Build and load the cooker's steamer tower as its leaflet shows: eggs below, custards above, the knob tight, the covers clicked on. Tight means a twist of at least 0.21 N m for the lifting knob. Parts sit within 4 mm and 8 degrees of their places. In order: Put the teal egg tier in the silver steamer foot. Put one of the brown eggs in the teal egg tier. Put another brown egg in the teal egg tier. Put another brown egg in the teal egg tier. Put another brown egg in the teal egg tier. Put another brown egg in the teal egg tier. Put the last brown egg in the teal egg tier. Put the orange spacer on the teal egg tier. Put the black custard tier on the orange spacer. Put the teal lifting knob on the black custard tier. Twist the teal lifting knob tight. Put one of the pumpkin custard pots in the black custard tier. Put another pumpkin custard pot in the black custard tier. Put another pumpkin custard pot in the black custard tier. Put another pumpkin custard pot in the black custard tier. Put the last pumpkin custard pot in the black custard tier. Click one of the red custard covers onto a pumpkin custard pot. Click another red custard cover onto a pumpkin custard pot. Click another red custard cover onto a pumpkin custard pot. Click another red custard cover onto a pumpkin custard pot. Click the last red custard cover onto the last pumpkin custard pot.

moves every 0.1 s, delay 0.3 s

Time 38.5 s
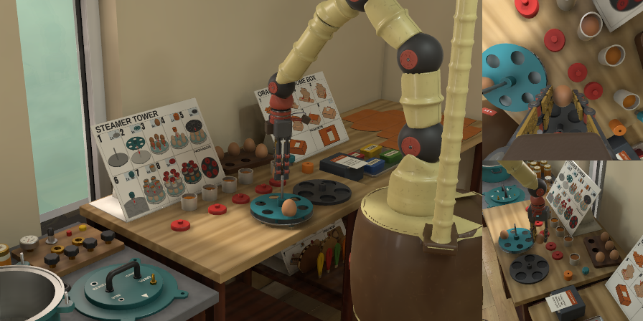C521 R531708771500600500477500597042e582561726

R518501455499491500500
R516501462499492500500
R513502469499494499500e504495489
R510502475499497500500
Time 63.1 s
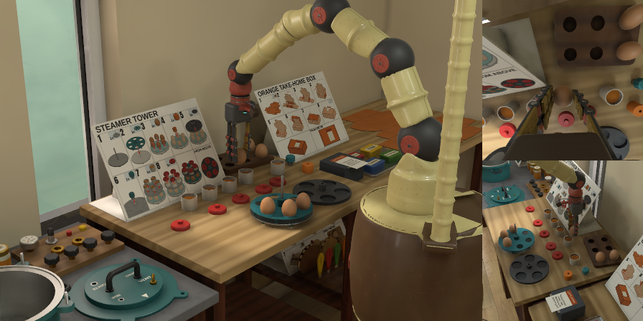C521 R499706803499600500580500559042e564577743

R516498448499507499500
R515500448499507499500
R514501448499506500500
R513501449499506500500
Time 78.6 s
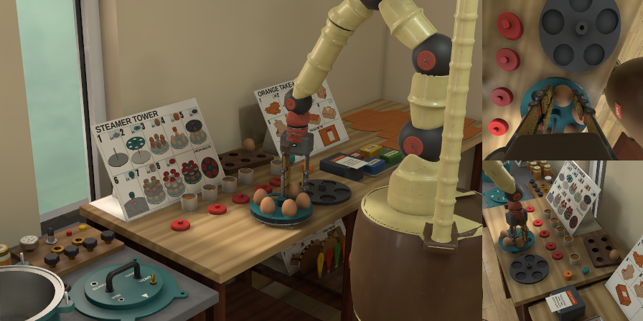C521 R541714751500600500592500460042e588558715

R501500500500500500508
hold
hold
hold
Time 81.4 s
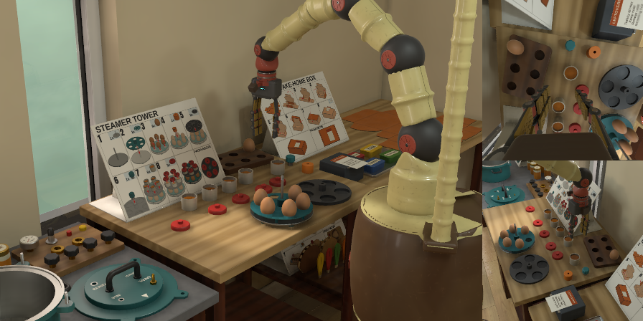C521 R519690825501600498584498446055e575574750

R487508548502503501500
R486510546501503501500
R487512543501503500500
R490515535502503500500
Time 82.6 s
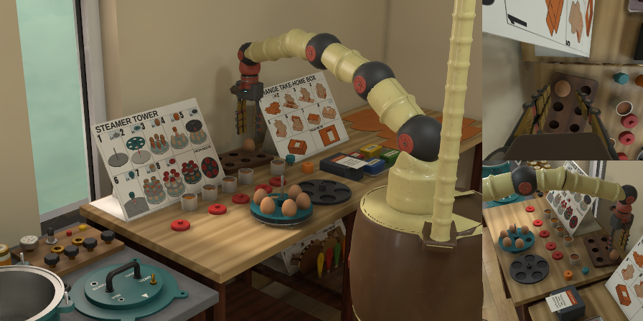C521 R506704864500600499578499438055e563612778

hold
R501497498
R501497497
R501497497
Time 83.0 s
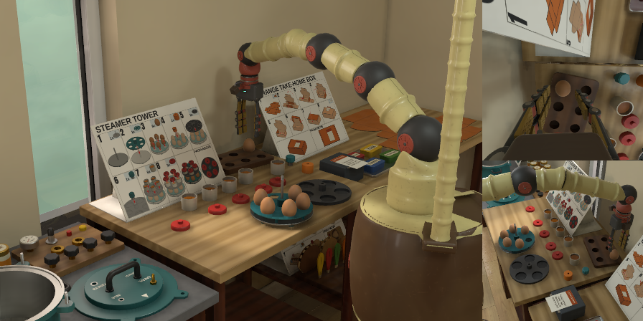C521 R506705864500600499579500438055e563612778

hold
hold
hold
R501504498
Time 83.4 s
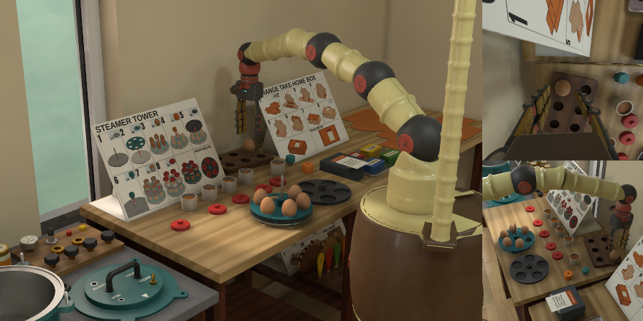C521 R506704864500600499579500438055e563612778

R501510498
R501516498
R501518499
R501519498
R501517498
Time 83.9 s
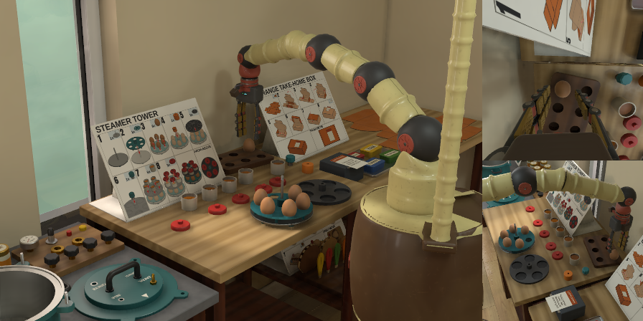C521 R506708864500600499579499438055e563613778

R501511498
R501505499
R501501499
hold
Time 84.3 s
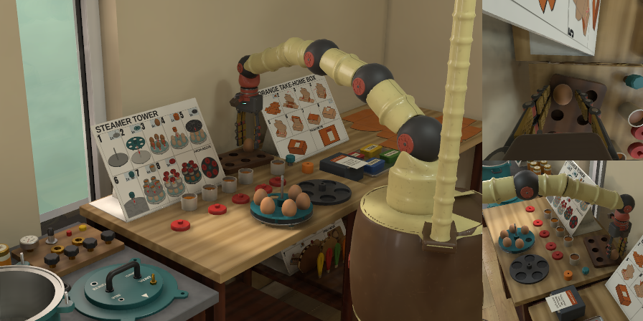C521 R506717863500600499578499438055e562617779

hold
R501497498500500500482
hold
R501498498
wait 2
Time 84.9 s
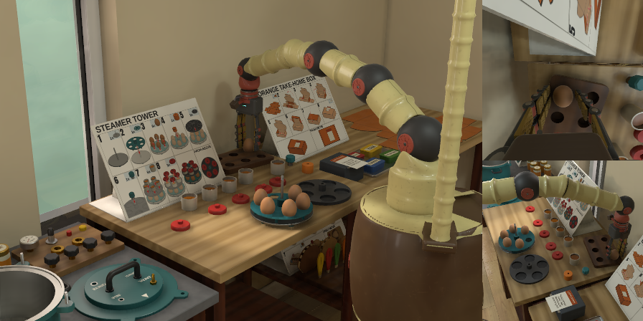C521 R506718864500600499579499438055e562618779

hold
hold
hold
hold
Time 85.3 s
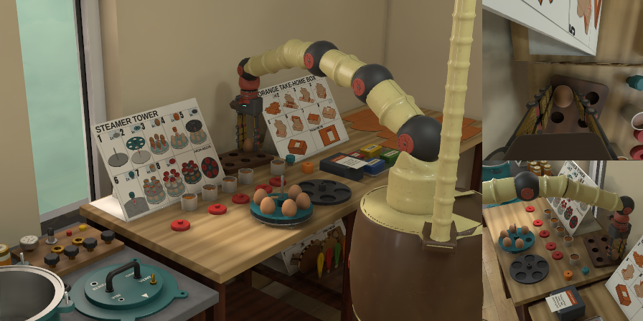C521 R506718864500600499579499438043e562618779

R501498498501500500494
hold
hold
hold
hold
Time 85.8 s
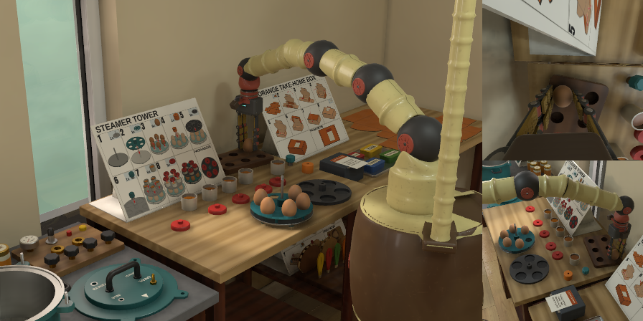C521 R506718864500600500579500438042e562618779

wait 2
R501495498
R501492498
R501490498500500500500
R501489498
R502489495
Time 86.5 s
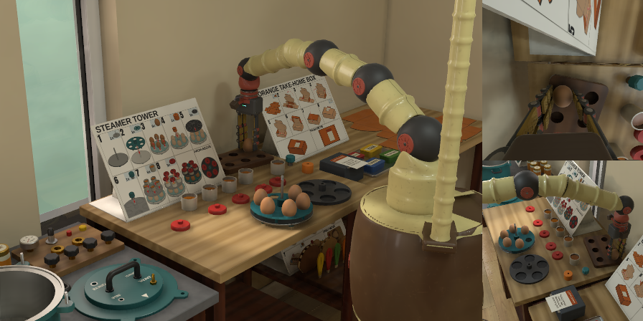C521 R506717864500600500579500438042e562617779

R503489490
R504490484
R504491478
R505493471500501500500
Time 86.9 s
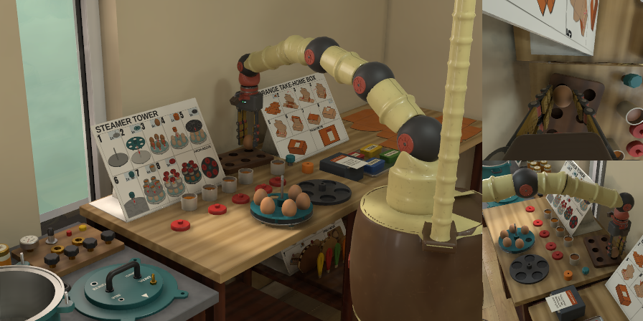C521 R506714862500600500579500438042e562615778

R506493465499503500500
R508493458499503500500
R509492452500503500500
R509493447500504500500
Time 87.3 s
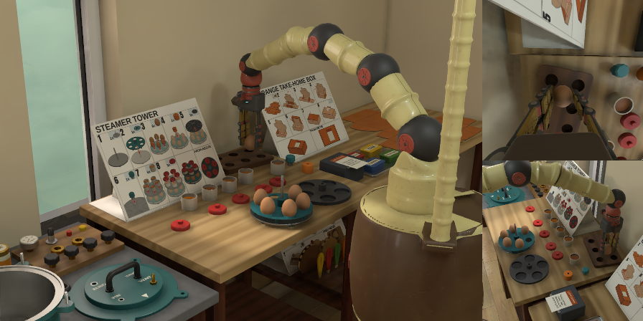C521 R508711852500600500578500437042e564604772

R509492446499504499500
R509494446499504499500
R509494446499504500500
R509495445499504500500
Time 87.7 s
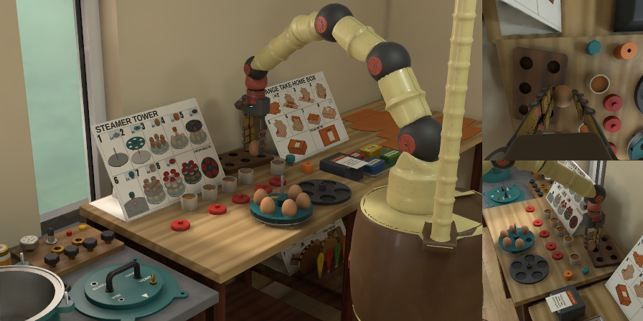C521 R512709832500600501574501433042e567588760

R510494446499504500500
R510495446499504499500
R509496446499504499500
R509497446499504500500
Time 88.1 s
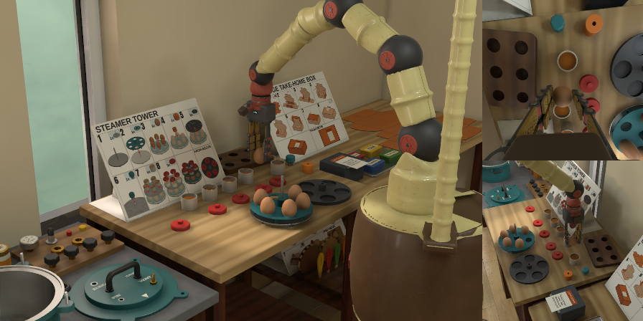C521 R516707808500600501570501429042e572575746

R509497446499504500500
R509497446499504500500
R509499448499504500500
R508501453499504500500
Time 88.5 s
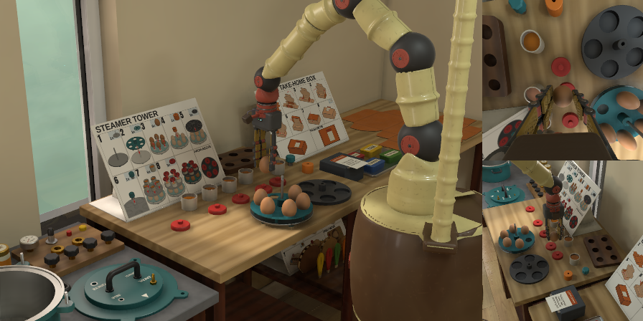C521 R520706785500600501565501424042e576567733

R507502459499503500500
R506503467499502500500
R505506474
R503508484
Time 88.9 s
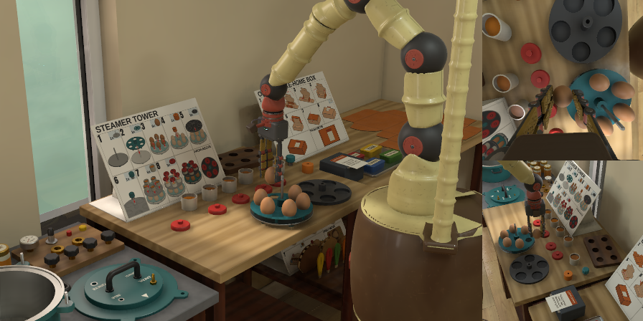C521 R524707764500600501561500421042e581561721

R501508493499500500500
R501504498
hold
hold
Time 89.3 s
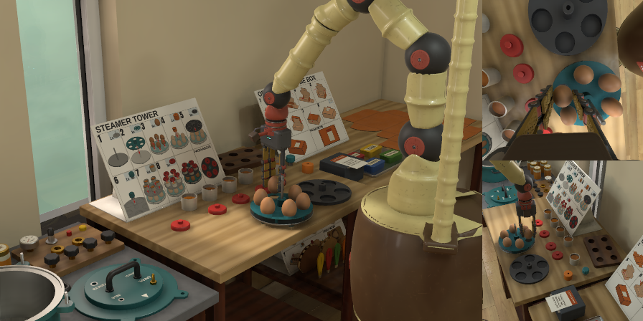C521 R526710754501600500560500420042e582560717

hold
hold
hold
R500499500
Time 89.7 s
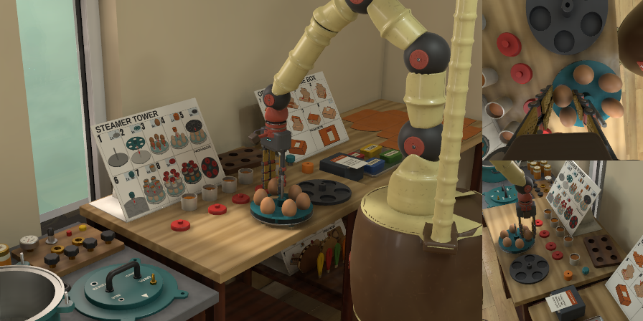C521 R526711754501600500560499420042e581561717

R501499501
R501499501
hold
hold
R501499499
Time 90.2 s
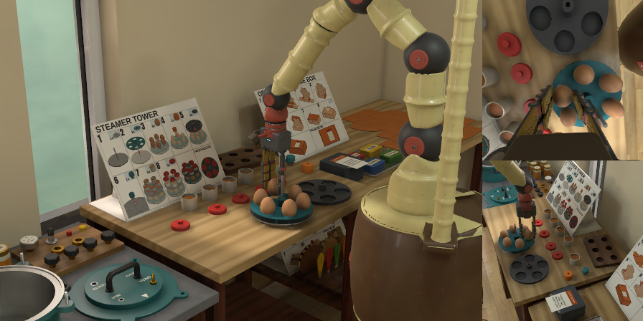C521 R526711755501600500560499420042e581561718

R501501499
R501503499
R501504499
R501504499
R501503500
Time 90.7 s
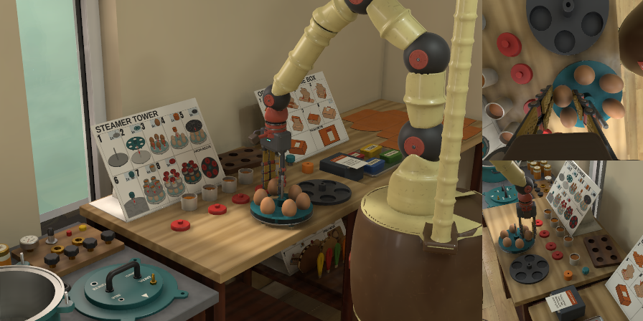C521 R526712755501600500560499420042e580561718

R501503500
R501502499
R501501499500500500510
R501500500500500500508
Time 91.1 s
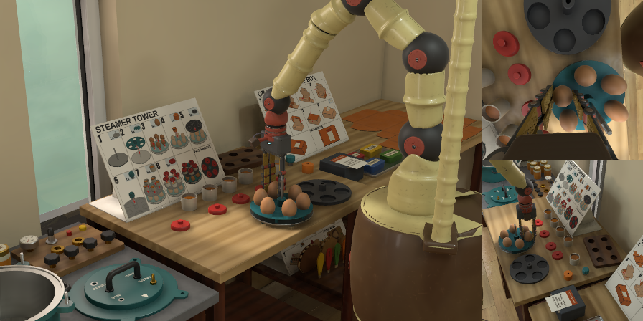C521 R526714755501600500560499420042e579562719

hold
hold
hold
R501498499
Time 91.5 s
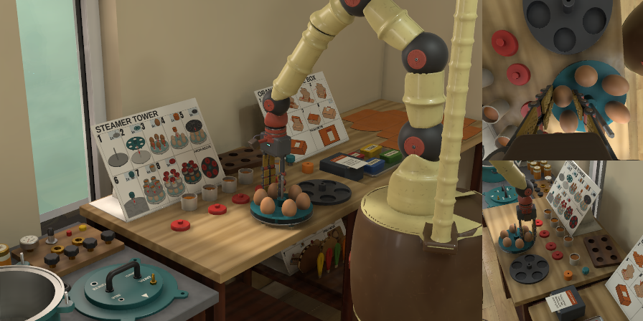C521 R526715755501600500560499420042e578563719

hold
hold
hold
R501491500
